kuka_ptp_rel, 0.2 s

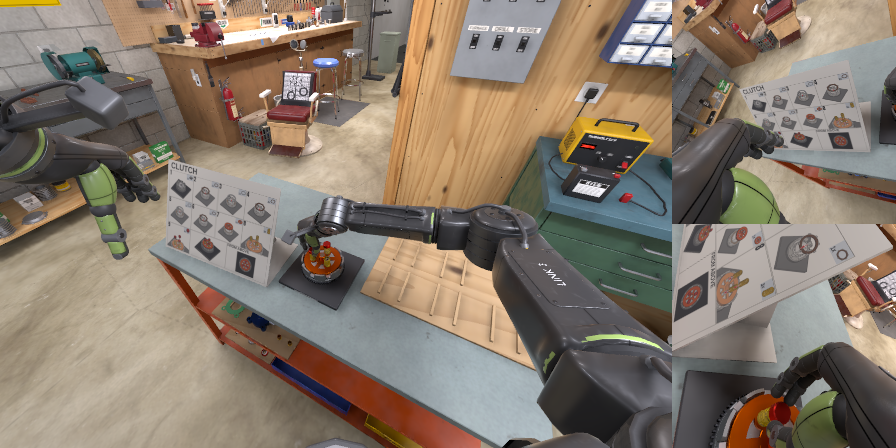R joints 75 26 -91 82 50 -53 49, 593 -57 118, 0 0 -100, 94 34 0, 21, tips 13 30 123, 24 65 126, 5 66 125, -10 43 56, -22 42 51. L joints 103 53 -66 122 81 -101 65, 424 193 427, 0 -1 -100, -100 0 0, 96, tips 15 12 123, 21 -106 124, 4 -106 125, -13 -107 122, -28 -104 102. Torso joints 462. Base. Camera 105 -18 657, 72 -17 -67, -22 -97 0

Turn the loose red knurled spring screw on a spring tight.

R: PTP_REL {A1 0.63, A2 1.14, A3 -0.31, A4 -3.79, A5 14.72, A6 7.28, A7 -25.51}
R: GRIP(21.0)
